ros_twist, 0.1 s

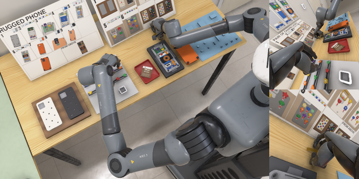R 638 -118 -1, 5 1 -100, 96 -28 4, 8, tips 18 29 107, 25 64 109, 6 44 75, -13 40 67. L 560 211 104, 4 -18 -98, -49 86 -17, 21, tips 17 -28 123, 25 -66 125, 6 -65 125, -14 -66 121. Base. Camera 62 438 1147, 32 -21 -93, -61 -79 -3

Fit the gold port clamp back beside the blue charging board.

right_twist: {linear: {x: 0.000, y: 0.000, z: 0.000}, angular: {x: 0.00, y: 0.00, z: 0.00}}
right_gripper: {position: 0.007}
right_thumb: {thumb_x: 0.001, thumb_y: 0.014, thumb_z: -0.003}
right_index: {index_x: -0.001, index_y: -0.029, index_z: 0.000}
right_middle: {middle_x: 0.000, middle_y: 0.000, middle_z: 0.000}
right_ring: {ring_x: 0.000, ring_y: 0.000, ring_z: 0.000}
left_twist: {linear: {x: 0.000, y: 0.000, z: 0.000}, angular: {x: 0.00, y: 0.00, z: 0.00}}
left_gripper: {position: 0.021}
left_thumb: {thumb_x: 0.000, thumb_y: 0.000, thumb_z: 0.000}
left_index: {index_x: 0.000, index_y: 0.000, index_z: 0.000}
left_middle: {middle_x: 0.000, middle_y: 0.000, middle_z: 0.000}
left_ring: {ring_x: 0.000, ring_y: 0.000, ring_z: 0.000}
cmd_vel: {linear: {x: 0.000, y: 0.000}, angular: {z: 0.00}}
